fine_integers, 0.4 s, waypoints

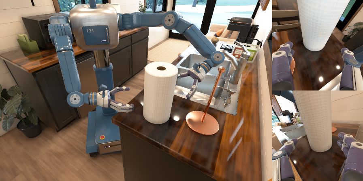R 634 128 134, 2 99 -10, 99 -3 -12, 110, tips 0 -64 145, 12 63 147, -12 63 147. L 603 405 134, 16 -83 -54, -95 -27 13, 126, tips 0 75 145, 12 -74 147, -12 -74 147. Camera 1183 53 571, -80 16 -58, 20 98 0
63435,12776,13398,-13594,-11809,-10878,11022,0,-6399,14533,1152,6333,14654,-1152,6333,14654,60285,40542,13427,18717,-13155,9083,12610,0,7515,14544,1151,-7408,14653,-1152,-7408,14653

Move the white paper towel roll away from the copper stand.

63420,13404,13398,-13590,-11807,-10875,9473,0,-5199,14533,1151,5133,14654,-1152,5133,14654,60616,39874,13427,18725,-13140,9085,11680,0,6314,14544,1151,-6209,14653,-1152,-6208,14653
